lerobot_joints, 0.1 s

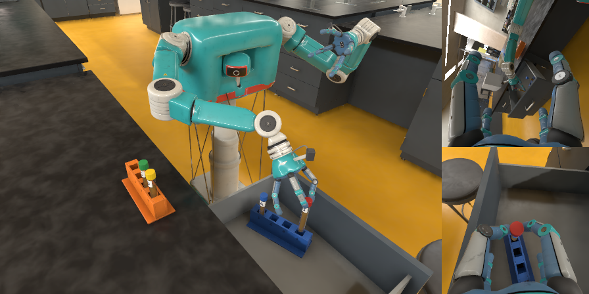R joints 72 47 -67 76 -132 54 5, 701 -250 916, 70 3 -71, -45 -76 -47, 71, tips 0 -18 122, 22 0 124, 0 67 124, -68 0 124. L joints 44 41 -4 116 -70 71 -134, 414 121 1150, 5 -98 -21, -95 2 -32, 126, tips 0 73 123, 73 0 123, 0 -73 123, -73 0 123. Torso joints 408. Camera 1008 -712 1440, -68 46 -57, 56 83 0
{"right_j1.pos": 71.8, "right_j2.pos": 47.2, "right_j3.pos": -66.9, "right_j4.pos": 76.4, "right_j5.pos": -131.5, "right_j6.pos": 54.1, "right_j7.pos": 4.7, "right_grip.pos": 56, "right_thumb_x.pos": 0.0, "right_thumb_y.pos": -17.5, "right_thumb_z.pos": 122.3, "right_index_x.pos": 22.2, "right_index_y.pos": 0.0, "right_index_z.pos": 124.3, "right_middle_x.pos": 0.0, "right_middle_y.pos": 67.0, "right_middle_z.pos": 123.8, "right_ring_x.pos": -67.8, "right_ring_y.pos": 0.0, "right_ring_z.pos": 123.9, "left_j1.pos": 43.7, "left_j2.pos": 41.3, "left_j3.pos": -3.7, "left_j4.pos": 115.6, "left_j5.pos": -70.2, "left_j6.pos": 70.7, "left_j7.pos": -134.1, "left_grip.pos": 100, "left_thumb_x.pos": 0.0, "left_thumb_y.pos": 72.7, "left_thumb_z.pos": 123.1, "left_index_x.pos": 72.8, "left_index_y.pos": 0.0, "left_index_z.pos": 123.1, "left_middle_x.pos": 0.0, "left_middle_y.pos": -72.8, "left_middle_z.pos": 123.1, "left_ring_x.pos": -72.8, "left_ring_y.pos": 0.0, "left_ring_z.pos": 123.1, "t1.pos": 407.6}

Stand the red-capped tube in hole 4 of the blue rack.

{"right_j1.pos": 71.3, "right_j2.pos": 47.0, "right_j3.pos": -67.0, "right_j4.pos": 76.2, "right_j5.pos": -132.1, "right_j6.pos": 53.6, "right_j7.pos": 5.1, "right_grip.pos": 44, "right_thumb_x.pos": 0.0, "right_thumb_y.pos": -10.2, "right_thumb_z.pos": 119.0, "right_index_x.pos": 7.9, "right_index_y.pos": 0.0, "right_index_z.pos": 118.3, "right_middle_x.pos": 0.0, "right_middle_y.pos": 66.2, "right_middle_z.pos": 123.9, "right_ring_x.pos": -67.7, "right_ring_y.pos": 0.0, "right_ring_z.pos": 123.9, "left_j1.pos": 43.7, "left_j2.pos": 41.3, "left_j3.pos": -3.7, "left_j4.pos": 115.6, "left_j5.pos": -70.2, "left_j6.pos": 70.7, "left_j7.pos": -134.1, "left_grip.pos": 100, "left_thumb_x.pos": 0.0, "left_thumb_y.pos": 72.7, "left_thumb_z.pos": 123.1, "left_index_x.pos": 72.8, "left_index_y.pos": 0.0, "left_index_z.pos": 123.1, "left_middle_x.pos": 0.0, "left_middle_y.pos": -72.8, "left_middle_z.pos": 123.1, "left_ring_x.pos": -72.8, "left_ring_y.pos": 0.0, "left_ring_z.pos": 123.1, "t1.pos": 407.6}
